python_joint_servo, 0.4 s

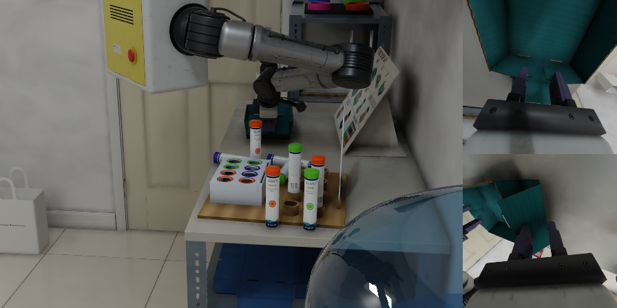R joints 77 30 -113 127 36 -57 150, 375 -18 936, 29 41 -87, -50 -71 -50, 29. L joints 61 39 -75 95 67 -87 -72, 533 204 933, 1 0 -100, -81 58 -1, 40. Torso joints 417. Base. Camera -743 -1607 1528, 49 80 -34, 85 -53 0
right.servo_j([1.342, 0.523, -1.966, 2.217, 0.624, -0.993, 2.615])
right.gripper.move(0.029)
left.servo_j([1.066, 0.683, -1.316, 1.658, 1.174, -1.525, -1.262])
left.gripper.move(0.040)
torso.move(0.417)
base.move(0.000, 0.000, 0.000)

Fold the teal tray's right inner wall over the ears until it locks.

right.servo_j([1.346, 0.487, -1.948, 2.177, 0.656, -0.991, 2.604])
right.gripper.move(0.053)
left.servo_j([1.058, 0.678, -1.322, 1.649, 1.173, -1.521, -1.262])
left.gripper.move(0.042)
